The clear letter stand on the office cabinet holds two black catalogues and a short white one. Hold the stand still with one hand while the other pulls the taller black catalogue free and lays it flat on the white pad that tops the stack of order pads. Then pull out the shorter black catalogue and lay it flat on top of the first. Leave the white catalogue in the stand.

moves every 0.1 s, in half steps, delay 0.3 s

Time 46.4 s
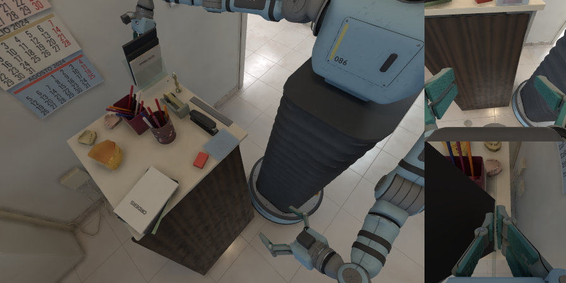C560 R414628430461583460429500570004e495586441 L536674275447556563577500564120e604633284

R537408465496476498500
R543410449496472498500
R547426433496472500500
R550438419498470500500
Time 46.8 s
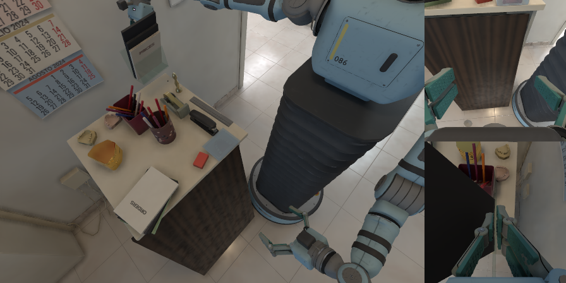C560 R418615428467583456422503563004e494582440 L536674275447556563577500564120e604633284

R554456411496470500500
R556468407494470498500
R558480401496472498500
R556488401496476498500
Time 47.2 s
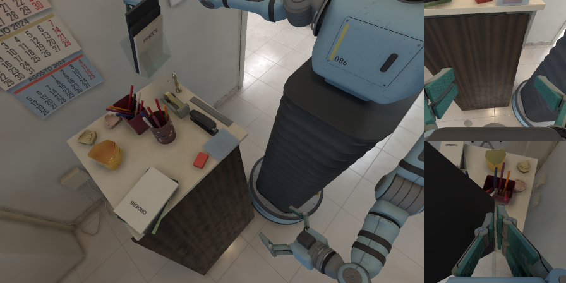C560 R427599415476584451412503547004e493580438 L536674275447556563577500564120e604633284

R558498399496478498500
R558502399496480496500
R558508399496482496500
R554514401496484498500
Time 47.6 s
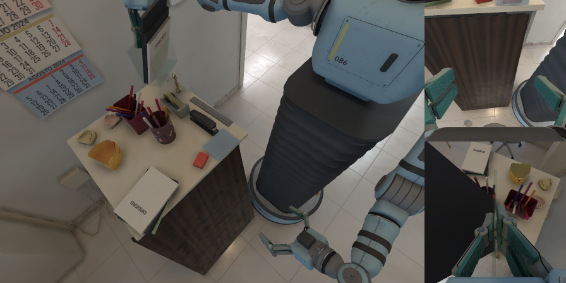C560 R437595395485584447405502531004e493583438 L536674275447556563577500564120e604633284

R552524401496486498500
R550532403496488498500
R546542405498492496500
R540550409498494496500
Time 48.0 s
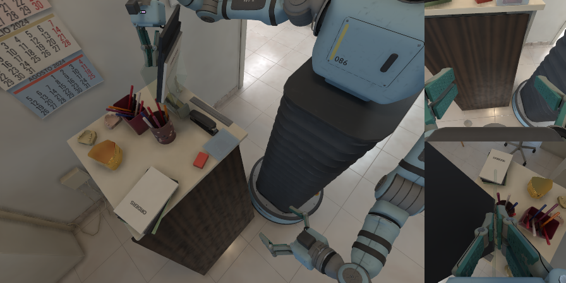C560 R448597375491583446402502520004e490589431 L536674275447556563577500564120e604633284

R534556411498494496500
R530562413498492498500
R530566411498492498500
R532566411498492498500
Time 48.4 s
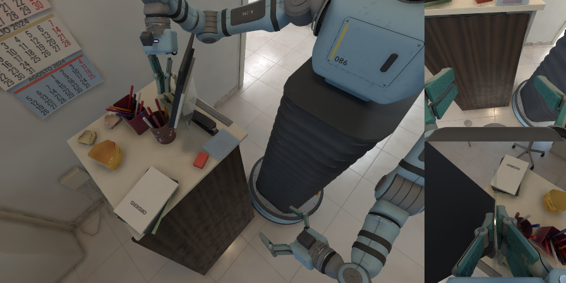C560 R457606355494583445401503515004e488601418 L536674275447556563576500564120e604633284

R534560413498490498500
R538558411498486498500
R544552411498482498500
R552548413498480498500
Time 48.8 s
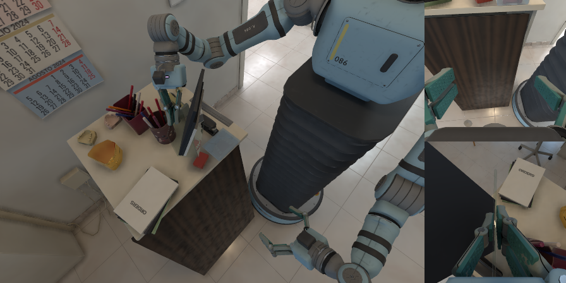C560 R462620337497583445400503510004e492614401 L536674275447556563576500564120e604633284

R560548415498476498500
R564546421498474498500
R571550427498470498500
R575550436498466496500
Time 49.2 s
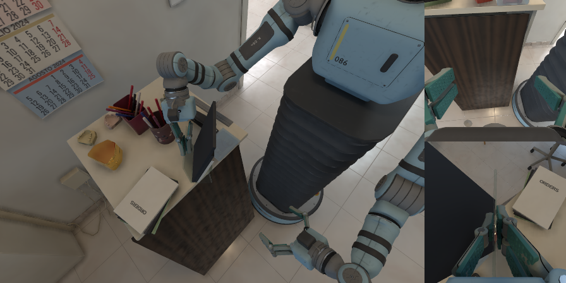C560 R471632319504583445400503497004e501624383 L536674275447556563576500564120e604633284

R579558446498464496500
R579566454498462498500
R577572462498460498500
R573574473500460498500
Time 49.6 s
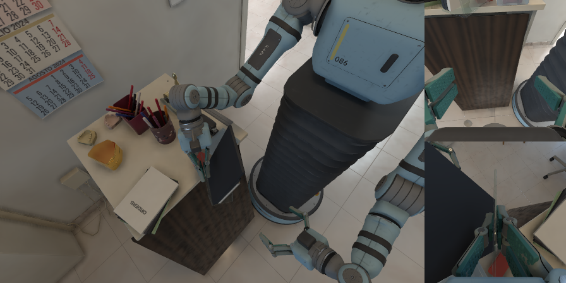C560 R484643304515583447403503477004e512628370 L536674275447556563576500564120e604633284

R568572479500464498500
R558560487500470498500
R544548491500476498500
R530532495500484498500
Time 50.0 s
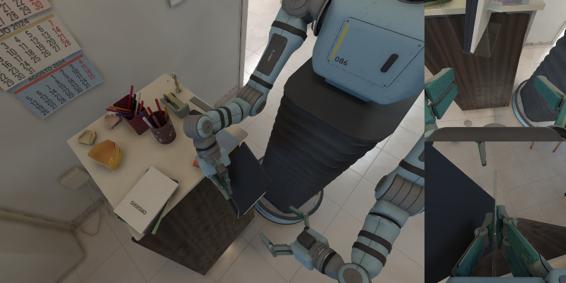C560 R499659295530583453413503451004e522631363 L536674275447556563576500564120e604633284

R518516498500490498500
hold
hold
R500496502
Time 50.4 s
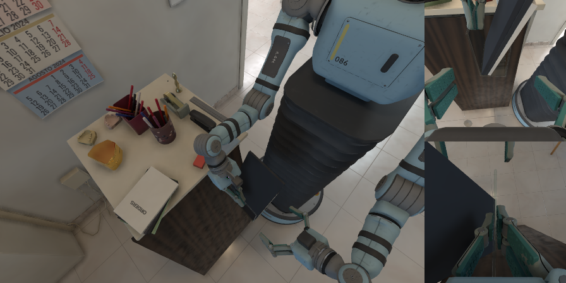C560 R508670293538583459423503436004e527632360 L536674275447556563577500564120e604633284

hold
hold
hold
R500498502
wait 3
L494504508500500500497
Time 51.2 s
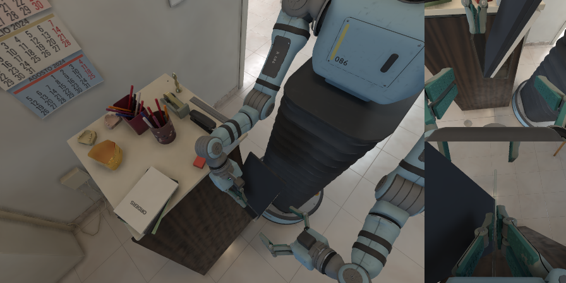C560 R509671293539583459424503435004e527632360 L536674275447556563577500564120e604633284

L486512518500500500488
L475524531
L465534543500498500489
L459540549
L459540549500498500493
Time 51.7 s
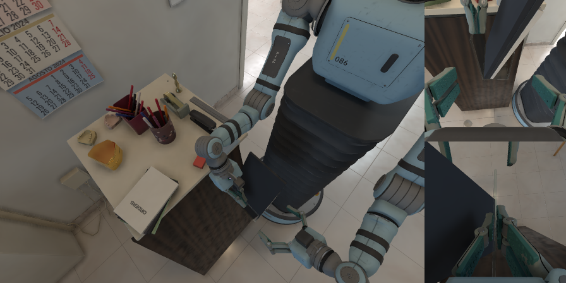C560 R509671293539583459424503435004e527632360 L535676276447556563577500564110e603633285

L463536543
R500498500502500498500 L473530533
L480520522
L488512512
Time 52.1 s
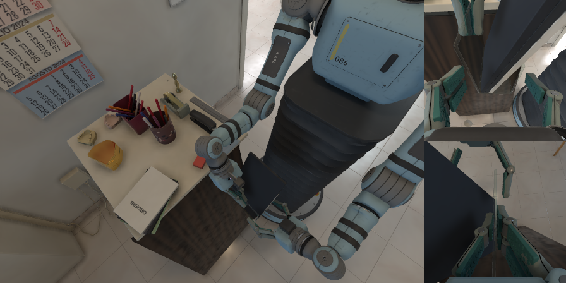C560 R509671293539583459424503435004e527632360 L526684286446555564576499565095e597633290

hold
hold
hold
L502500500500500500460
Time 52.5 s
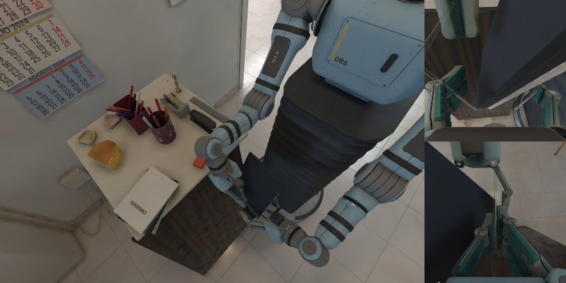C560 R509671293539583460424504435004e527632360 L522688291446555564576499565094e593631292

L502500502500500500460
L500500502500500500460
L500500502500500500460
L500498500498500500490
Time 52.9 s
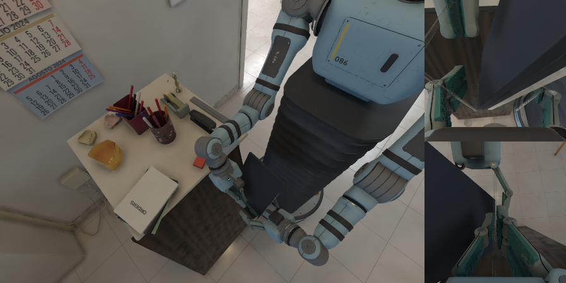C560 R509671293539583460424504435004e527632360 L522688291446556563576499565092e593631292

L500498500498500500490
L500500500498500500490
hold
hold
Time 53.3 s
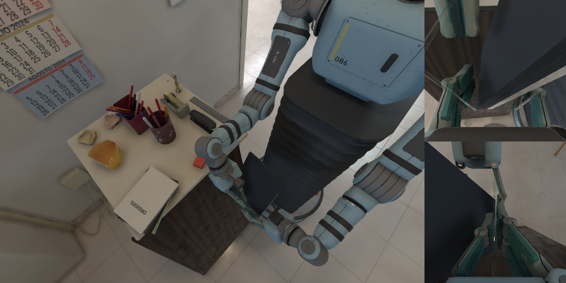C560 R509671293539583460425503434004e527632360 L522688291447556564576499565070e593631292

hold
hold
R502498500500502500518
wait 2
L500496502502500502500
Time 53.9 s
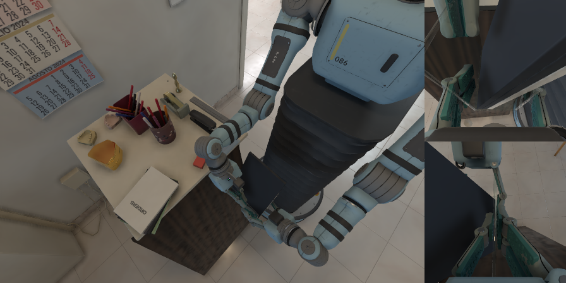C560 R509671293539583459425503434006e527632360 L522689291447556563576499565070e593631292

R498494506500500498500
R492484510496500496500
R484464518492500494500
R477444528486500490500
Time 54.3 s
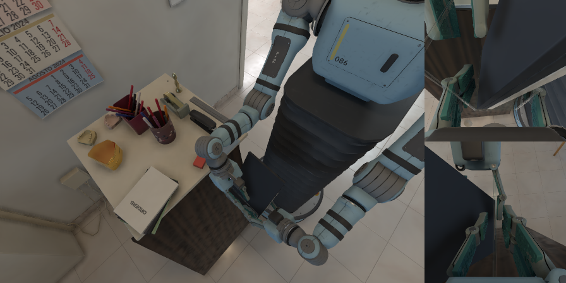C560 R509670293539583459424504435024e527632360 L522689291447556563576499565070e593631292

R473426537482500492500
R473418545482498496500
R477416546482498504500
R479414548480498510500
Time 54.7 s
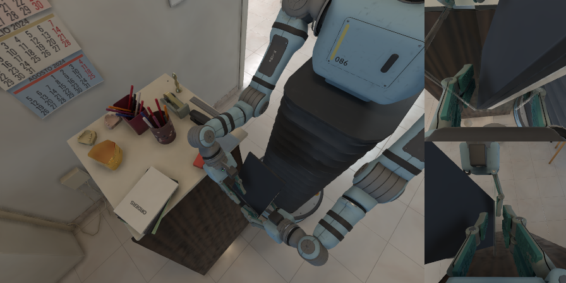C560 R505661297542578453424502435024e523633364 L522689291447556563576499565070e593631292

R483418548482498512500
R489422550482498512500
R505438552482498512503 L502498500
R527456553484498510500
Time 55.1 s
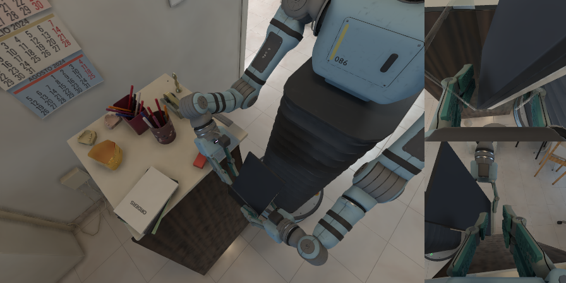C560 R500644307537573443424488436024e516633374 L522689291447556563576499565070e593631292

R547476555486498508504
R565492555488498508500
R565502547490496506500
R549504533494496502500
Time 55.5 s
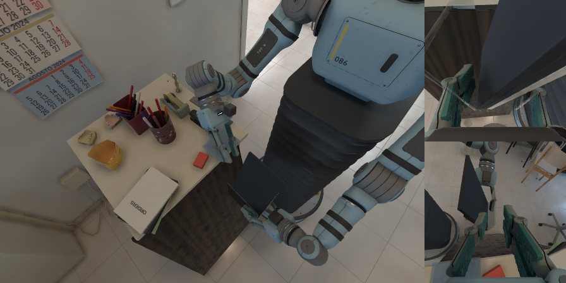C560 R502632317529570434426473439029e511634388 L522689291447556563576499565070e593631292

R528502519
R512502508
R504502502500498498500
hold
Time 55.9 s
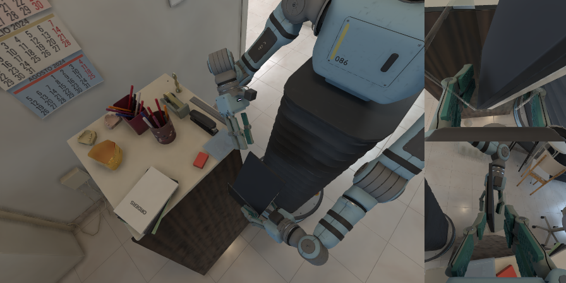C560 R513632326526567430428466440030e514638403 L522689291447556563576499565070e593631292

hold
R504506496
R506514490498498500500
R510524480
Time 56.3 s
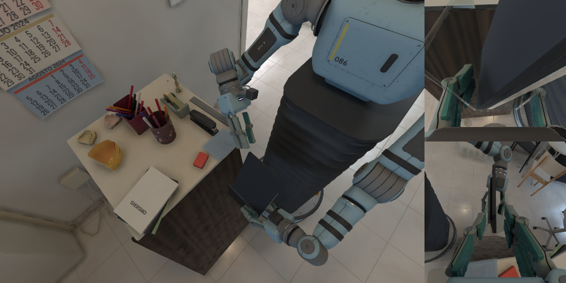C560 R514632326527567430428466440030e515638405 L522689291447556563576499565070e593631292

R509532474498496500497
R511534470498498500500
R513530474498500502500
R512520480
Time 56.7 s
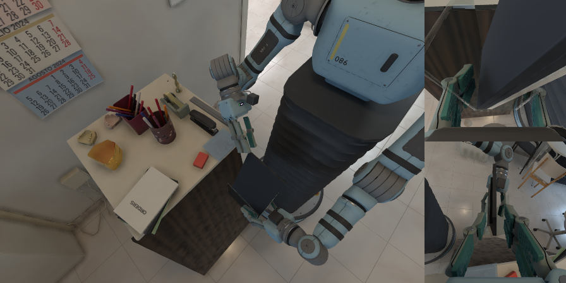C560 R515636323528566430428466439030e518640402 L522689291447556563576499565070e593631292

R508512488500500502500
hold
R500502500
hold
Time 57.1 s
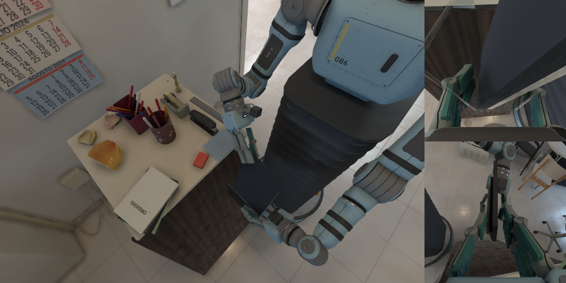C560 R517642318529565430429465439027e527644395 L522689291447556563576499565070e593631292

R500500500500500500473
hold
hold
hold
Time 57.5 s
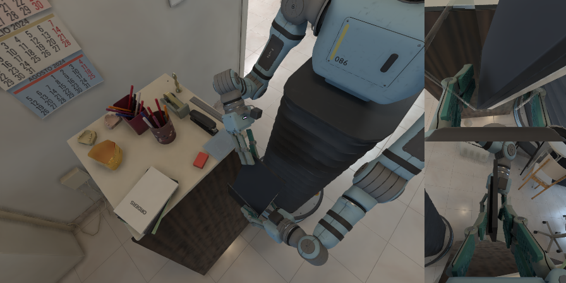C560 R517642318528565430429465439027e528645394 L522689291447556563576499565070e593631292

hold
hold
R500492500500500498500
R496484500500500496500
R492472498502500494500
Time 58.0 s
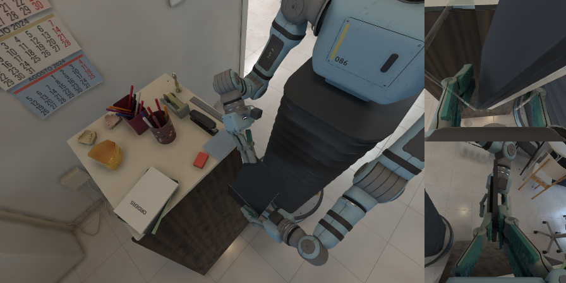C560 R517642318529565430429465439007e528645394 L522689291447556563576499565070e593631292

R490462496502500492500
R488456494502498490500
R484454496502498490500
R478446502500498488500
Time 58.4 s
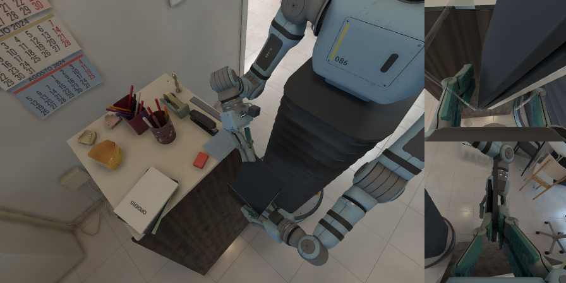C560 R516637317531565431428469438007e523642392 L522689291447556563576499565070e593631292

R472438509496498486500
R464430517492498486500
R459424527490498484500
R455418537486496484500
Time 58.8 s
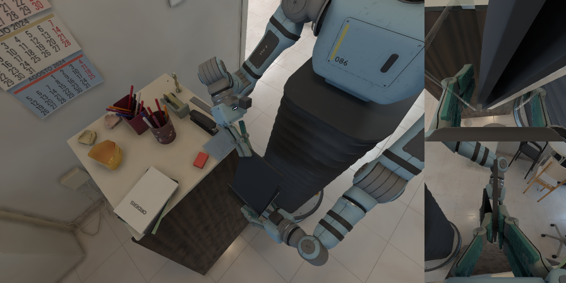C560 R512628317538563432427475436007e515637389 L522689291447556563576499565070e593631292

R455422543484496484500
R463436537486498488500
R477456526490498492500
R490478512494498496500
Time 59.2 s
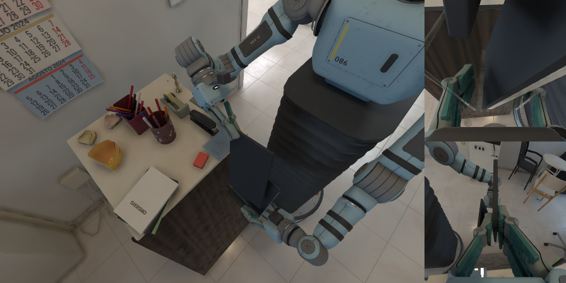C560 R503612323546553429426479436007e501626398 L522689291447556563576499565070e593631292

R498492504
hold
hold
R494504500496498506500
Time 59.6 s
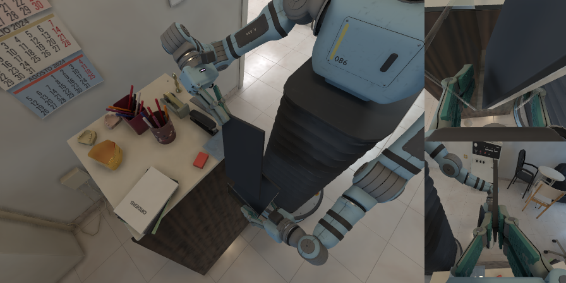C560 R499604328550546427426479436007e495618406 L522689291447556563576499565070e593631292

R488508498492496516500
R478514496489492530500
R468520495485488544500
R460526493483484554500
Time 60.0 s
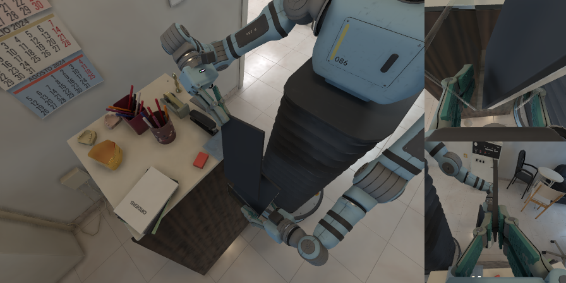C560 R498604328549547427428475436007e495618406 L522689291447556563576499565070e593631292

R456532493483484560500
R454534493485482564500
R454536493489482566500
R454536495493484568500
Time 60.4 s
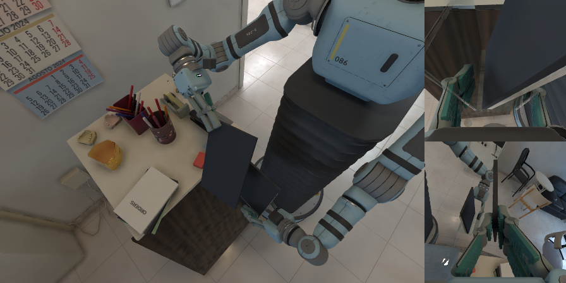C560 R491609327540553426447447434007e495619405 L522689291447556563576499565070e593631292

R456536495495486568500
R458534495497486568500
R460530495499488568500
R460522493501490570500
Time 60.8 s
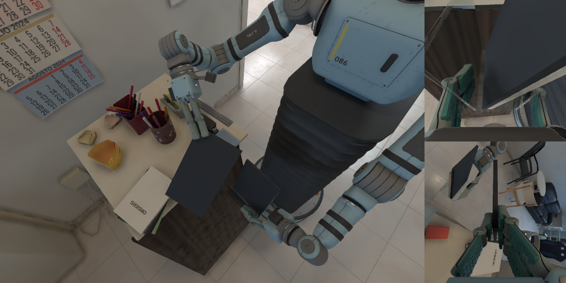C560 R481617325522563425486426434007e496620404 L522689291447556563576499565070e593631292

R462518493503488570500
R466512493505488568500
R468508493507488566500
R470504491507488568500
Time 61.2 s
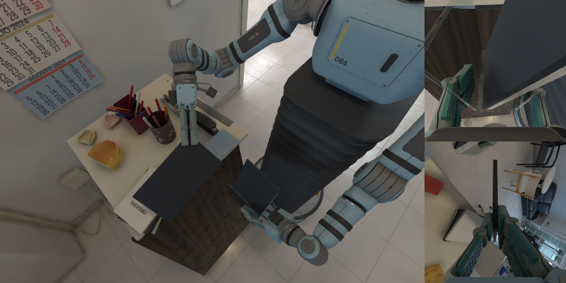C560 R472623323496567426528430435007e499624404 L522689291447556563576499565070e593631292

R472500491509486568500
R472498491513484568500
R472500491517484566500
R472504489521486566500
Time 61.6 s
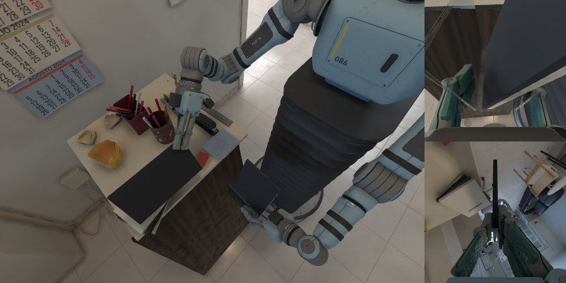C560 R465625322471563428562455436007e504629401 L522689291447556563576499565070e593631292

R472508491523486564500
R472510491527486563500
R472514493531486561500
R472520495535488561500
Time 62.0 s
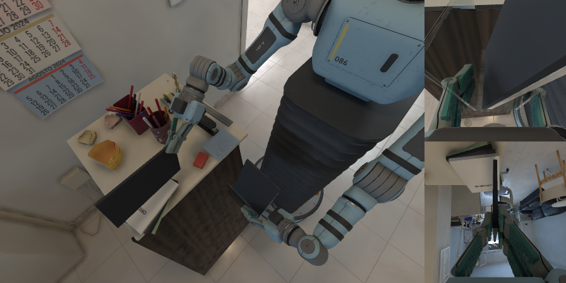C560 R459626319452555431581497441007e510635396 L522689291447556563576499565070e593631292

R474524499537492559500
R478526500539494557500
R482528502539494555500
R486530506541494555500
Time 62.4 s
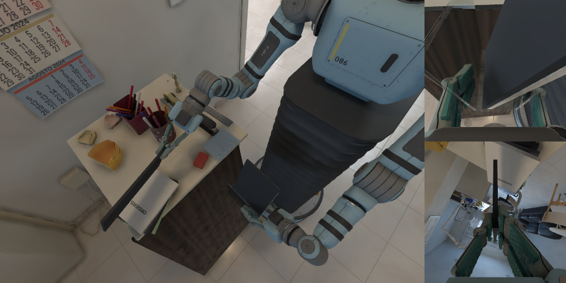C560 R452629318437546438577545455007e518639391 L522689291447556563576499565070e593631292

R492528508541496555500
R498526508543496555500
R506526506543496553500
R512522502539496549500
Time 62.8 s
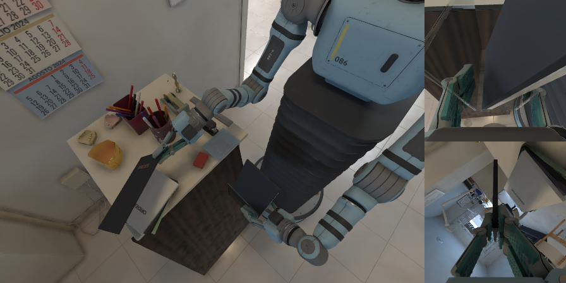C560 R448635318423535446553581476007e527644388 L522689291447556563576499565070e593631292

R516518500537494543500
R516512500527494531500
R512508500516496520500
R508504500508498510500
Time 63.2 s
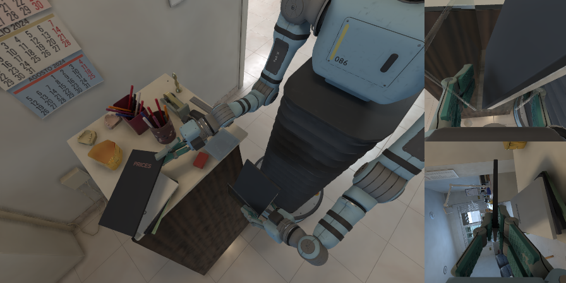C560 R449640319414519452520598504007e538647388 L522689291447556563576499565070e593631292

hold
hold
R500510502
R500522502498500502500
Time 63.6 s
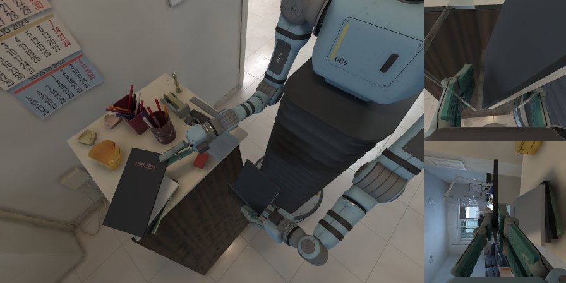C560 R451642319414514452507598516007e542648388 L522689291447556563576499565070e593631292

R500538502
R502548502500500502500
R502550502
R502546502
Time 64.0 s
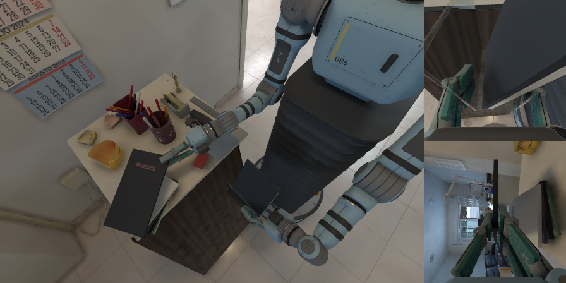C560 R451645319413513452506599515007e542648389 L522689291447556563576499565070e593631292

R502530500
R502518500500498500517
hold
R502502502
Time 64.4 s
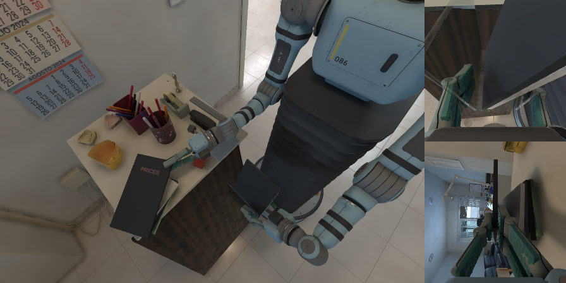C560 R451655319413513452506599515007e543648389 L522689291447556563576499565070e593631292

hold
R500502500500502498503
R498508502500502494500
R498516502502502486507
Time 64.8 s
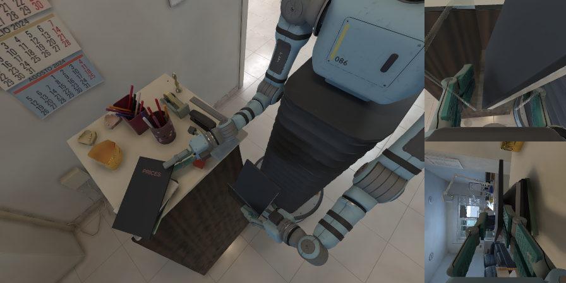C560 R451656319414512451505599515024e543648390 L522689291447556563576499565070e593631292

R498528502502502478500
R498536500501502472504
R498532502501502474500
R500522502502500480500
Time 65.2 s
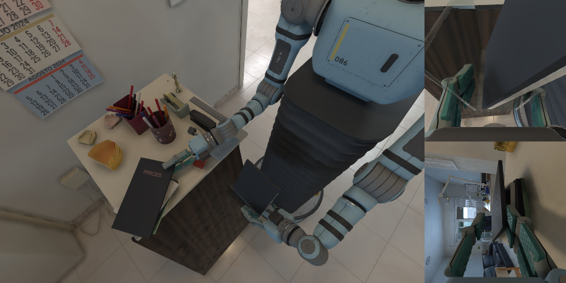C560 R450659319414518452512598516035e543648389 L522689291447556563576499565070e593631292

R500512500502500488500
hold
hold
hold
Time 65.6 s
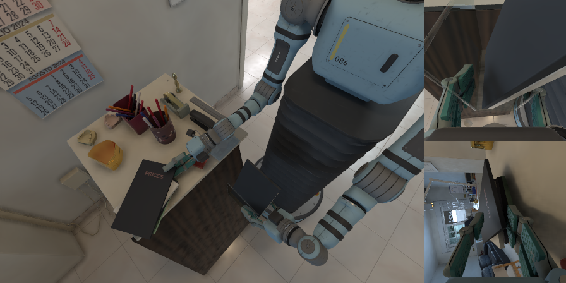C560 R450665319418533453528595516038e540648389 L522689291447556563576499565070e593631292

R508498506
R514496510
R524492516
R532486517
R534472517
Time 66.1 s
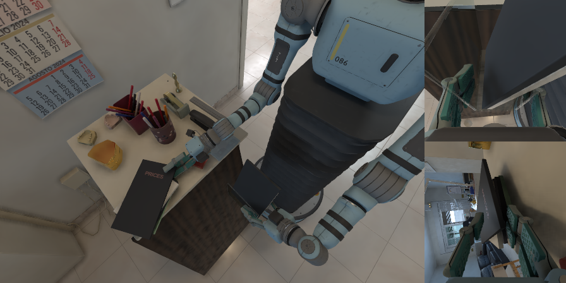C560 R451665320418534453529594517038e541648389 L522689291447556563576499565070e593631292

R528460515498502498500
R520454512492508488500
R516454510484514476500
R520468508473524461500
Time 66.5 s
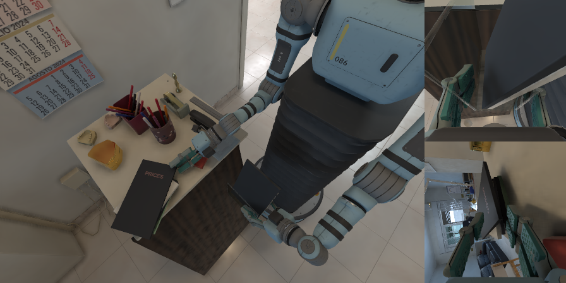C560 R456662323418534453529594517038e546649392 L522689291447556563576499565070e593631292

R524486508467532449500
R530496507463536441500
R536500507463538439500
R540502509463540437500
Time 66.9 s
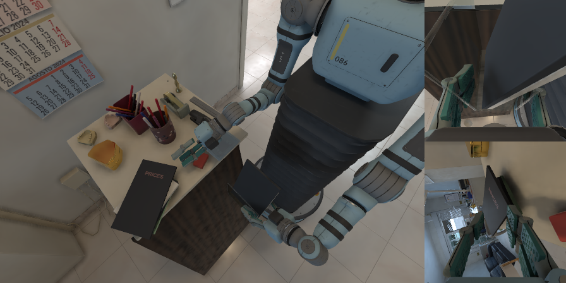C560 R461654325420542457546589504038e547649390 L522689291447556563576499565070e593631292

R540502507465538439500
R540500505465538439500
R540500505465540437500
R540498505467542437500
